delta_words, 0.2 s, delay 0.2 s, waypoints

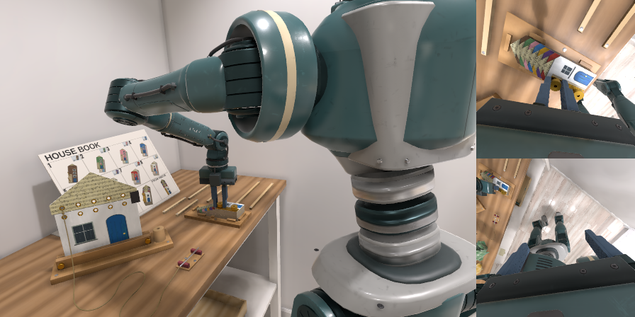R 289 -39 724, 0 100 0, 94 0 34, 110. L -78 377 810, -1 100 1, 98 1 -19, 20. Base. Camera 438, -1 27 96, 100 5 0

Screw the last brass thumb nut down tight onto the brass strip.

R right 0 L left 1 cw 11 close 10 B500500500
